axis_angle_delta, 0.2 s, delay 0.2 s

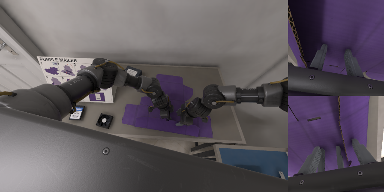R 406 -126 857, 6 23 -97, -99 -6 -8, 70. L 432 -78 818, 4 -43 -90, 100 8 0, 39. Base. Camera 112 17 1551, 49 12 -86, 24 -97 0

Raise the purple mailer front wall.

right position: 3.1 -3.2 4.8; rotation: 0.27 0.69 -0.67 6.9; gripper: 10.9
left position: -0.2 0.0 -1.0; rotation: 0.78 0.48 -0.40 0.5; gripper: 4.0
base: 0.0 0.0 0.0
